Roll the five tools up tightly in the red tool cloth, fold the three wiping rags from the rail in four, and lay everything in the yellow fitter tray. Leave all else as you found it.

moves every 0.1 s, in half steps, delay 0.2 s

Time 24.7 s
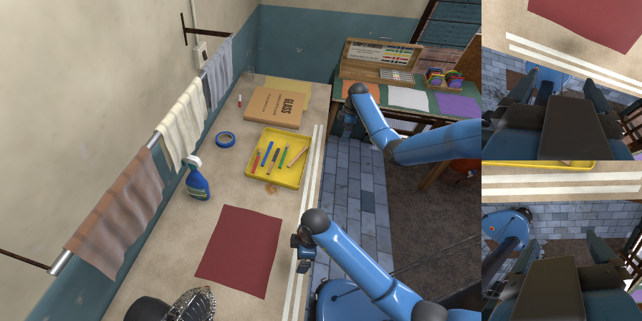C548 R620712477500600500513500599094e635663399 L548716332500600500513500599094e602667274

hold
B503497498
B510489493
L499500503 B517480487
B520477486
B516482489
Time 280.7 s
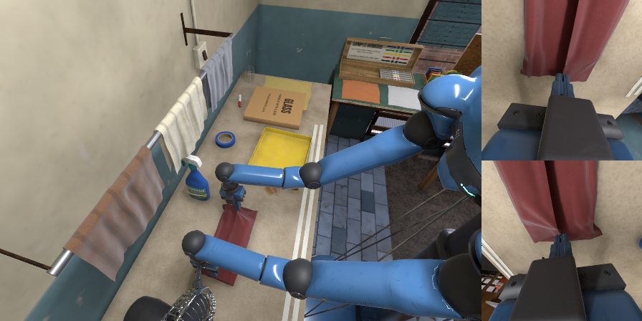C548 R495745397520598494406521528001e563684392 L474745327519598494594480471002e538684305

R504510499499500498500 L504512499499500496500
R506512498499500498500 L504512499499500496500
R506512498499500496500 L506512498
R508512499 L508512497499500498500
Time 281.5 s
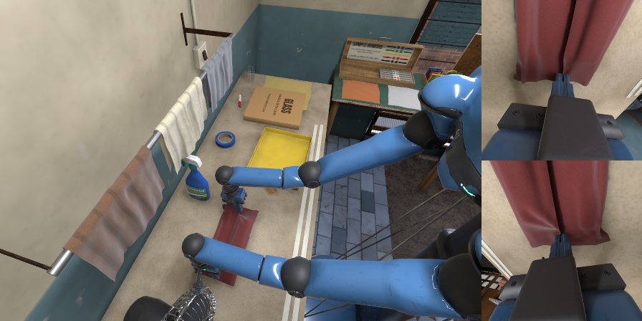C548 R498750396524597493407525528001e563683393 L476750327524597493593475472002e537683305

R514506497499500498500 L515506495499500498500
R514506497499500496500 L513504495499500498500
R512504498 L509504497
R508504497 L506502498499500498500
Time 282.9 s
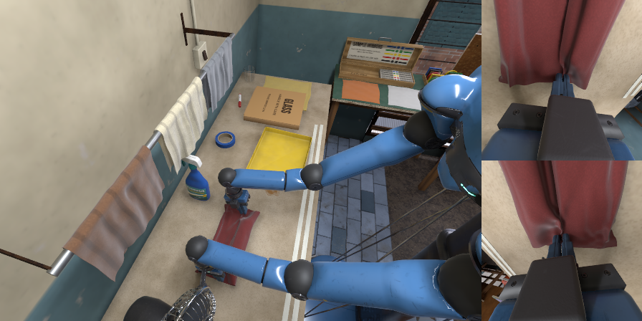C548 R501752395527596492408528528011e565686392 L480751325526596492592473472006e540686304

hold
hold
hold
hold
R500500500500500500504
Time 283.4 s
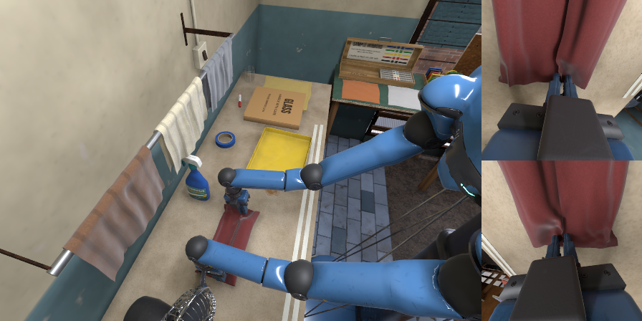C548 R501751395527596492408528528007e565686392 L480751325526596492592473472011e540685304

hold
hold
R500496500 L500496500
R500492500501500502500 L498492501
R498488501 L496488501501500502500
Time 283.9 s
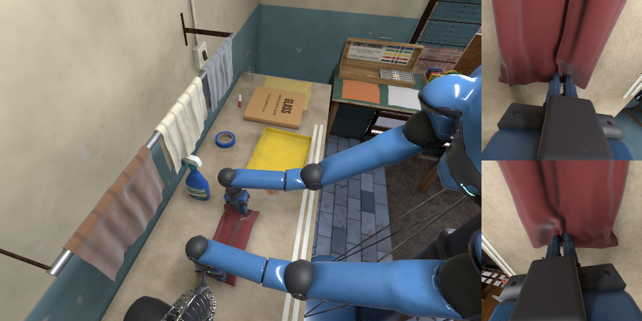C548 R501751395527596492408528528011e565686392 L480751325526596492592473472011e540685304

R496488501501500504500 L496486501501500504500
R494484502500500506500 L496486501502500506500
R494484502500500506500 L494484502502500506500
R492486503502500506500 L492486503502500506500
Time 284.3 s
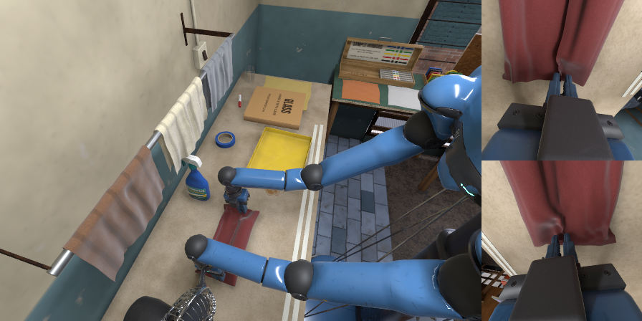C548 R500749395524597493407525528011e566687392 L479749326524597493593475472011e541686304

R491488503502500506503 L491490503500500506503
R486492503503500508500 L487494505500500506500
R482494504503500509504 L484494508503500508505
R477496506503500509500 L480494509504500511500
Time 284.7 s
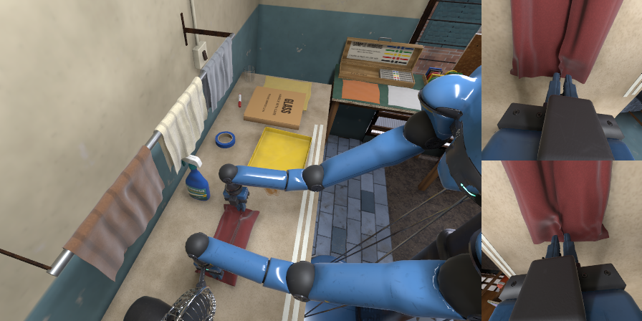C548 R499746396520598494406520528011e567688392 L477746326519598493594480472011e541687304

R475496507503500509503 L478496510504500511500
R475496507502500512500 L477496512503500509500
R475498507502500512500 L477498512503500509504
R475500509503500509500 L476500510503500509500
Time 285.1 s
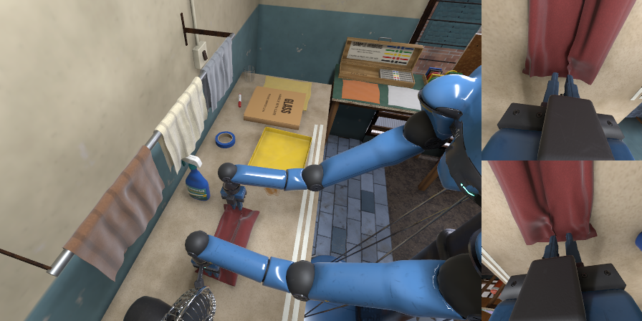C548 R493745397512599496405513529018e566687392 L472745328512599496595487471016e540686304

R477502508503500508504 L477502508503500509500
R477506506503500508500 L477504508503500508500
R477506506503500508500 L476506510503500508504
R479506505502500506500 L478506510503500508500
